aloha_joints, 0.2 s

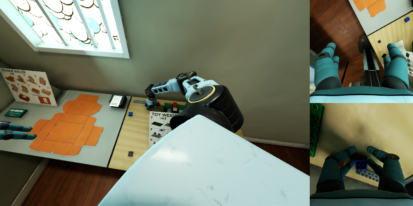R joints 40 54 -77 60 -102 51 126, 429 -437 805, 0 0 -100, 47 88 0, 23, tips 19 -19 131, 19 20 131, -19 22 131, -19 -23 131. L joints 111 42 -93 101 -73 98 -31, 458 152 1266, 0 0 -100, 0 -100 0, 112, tips 19 66 131, 19 -66 131, -19 -66 131, -19 66 131. Torso joints 872. Base. Head -52 54. Camera 99 -59 1563, 36 -46 -81, -79 -62 0
[1.939, 0.730, -1.630, 1.756, -1.266, 1.703, -0.533, 1.00, 0.019, 0.066, 0.131, 0.019, -0.066, 0.131, -0.019, -0.066, 0.131, -0.019, 0.066, 0.131, 0.691, 0.938, -1.349, 1.055, -1.787, 0.885, 2.192, 0.21, 0.019, -0.019, 0.131, 0.019, 0.020, 0.131, -0.019, 0.022, 0.131, -0.019, -0.023, 0.131, 0.872, 0.000, 0.000, 0.000, -0.906, 0.942]

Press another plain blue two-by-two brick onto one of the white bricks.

[1.939, 0.730, -1.630, 1.754, -1.266, 1.703, -0.534, 1.00, 0.019, 0.066, 0.131, 0.019, -0.066, 0.131, -0.019, -0.066, 0.131, -0.019, 0.066, 0.131, 0.691, 0.937, -1.350, 1.052, -1.787, 0.884, 2.192, 0.09, 0.019, -0.013, 0.129, 0.019, 0.009, 0.127, -0.019, 0.009, 0.127, -0.019, -0.010, 0.127, 0.872, 0.000, 0.000, 0.000, -0.904, 0.941]
